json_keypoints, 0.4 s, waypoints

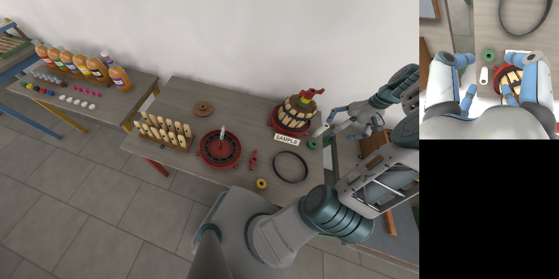R 638 -77 213, -1 0 -100, 42 91 0, 87, tips 0 -51 158, 55 0 158, 0 55 158, -55 0 158. Base. Head 36 61. Camera -7 202 752, 39 28 -88, 59 -81 0
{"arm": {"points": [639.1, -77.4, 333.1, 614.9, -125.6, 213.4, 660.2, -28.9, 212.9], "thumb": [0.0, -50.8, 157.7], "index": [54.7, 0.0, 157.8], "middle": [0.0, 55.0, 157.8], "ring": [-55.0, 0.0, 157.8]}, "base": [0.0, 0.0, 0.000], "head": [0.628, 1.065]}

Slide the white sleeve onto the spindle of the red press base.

{"arm": {"points": [712.8, -68.7, 274.2, 687.8, -95.9, 154.2, 737.9, -41.3, 154.3], "thumb": [0.0, -37.2, 157.7], "index": [34.8, 0.0, 157.9], "middle": [0.0, 35.1, 157.9], "ring": [-35.1, 0.0, 157.9]}, "head": [0.627, 1.065]}
